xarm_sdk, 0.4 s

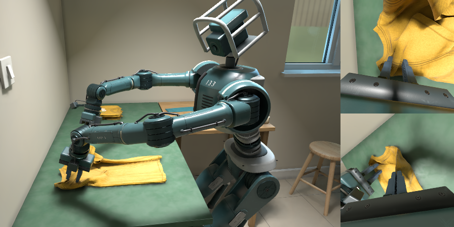R 611 -22 118, 25 27 -93, -14 -94 -31, 2. L 642 104 29, 26 -27 -93, -94 15 -31, 26. Base. Camera 436 1079 616, -15 -93 -33, -99 15 3
right.set_servo_cartesian([610.9, -22.1, 118.4, -161.8, -11.3, -12.2])
right.set_gripper_position(14)
left.set_servo_cartesian([642.4, 103.9, 29.4, -161.7, -12.5, -103.4])
left.set_gripper_position(198)
base.move(0.0, 0.0, 0.0)

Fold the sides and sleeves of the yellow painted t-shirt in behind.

right.set_servo_cartesian([610.9, -22.1, 118.2, -161.8, -11.3, -12.2])
right.set_gripper_position(22)
left.set_servo_cartesian([644.0, 103.8, 28.0, -161.7, -12.6, -103.4])
left.set_gripper_position(144)
base.move(-0.2, 0.1, 0.0)
